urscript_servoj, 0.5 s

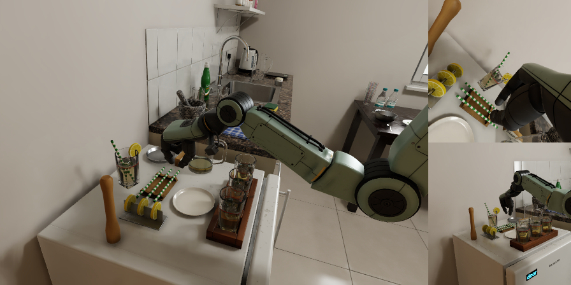R joints 11 8 102 -4 -62 -14, 661 -122 137, 16 -24 -96, 99 -1 17, 3, tips 19 40 148, 21 72 150, 8 52 90, -14 48 79. Torso joints 787. Camera 407 459 527, 22 -87 -45, -95 -29 9
servoj([0.1971, 0.1481, 1.7848, -0.0619, -1.0869, -0.2435])
rq_move(249)
set_thumb([0.019, 0.040, 0.148])
set_index([0.021, 0.072, 0.150])
set_middle([0.008, 0.052, 0.090])
set_ring([-0.014, 0.048, 0.079])
set_torso([0.787])

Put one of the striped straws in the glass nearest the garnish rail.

servoj([0.1360, 0.2001, 1.6103, -0.1899, -0.9167, -0.1656])
rq_move(248)
set_thumb([0.020, 0.040, 0.149])
set_ring([-0.014, 0.049, 0.080])
